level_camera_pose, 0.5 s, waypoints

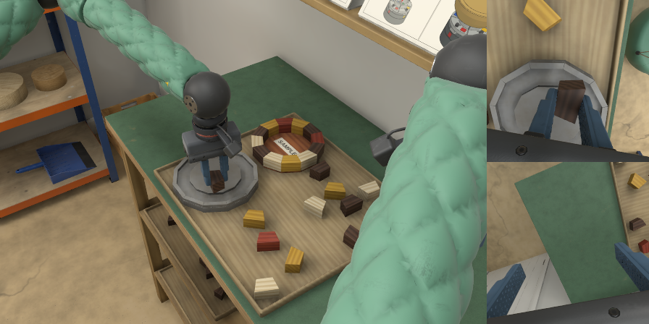R 221 486 438, 0 100 0, -42 0 91, 110. L -86 733 798, 1 100 0, -94 1 -33, 27. Camera 823, -2 66 75, 100 4 0
R555622359500600500458500591110 L479683450501600500406501467027

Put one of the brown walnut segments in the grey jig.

R555621360500600500458500591110 L461684458499600500415499447001
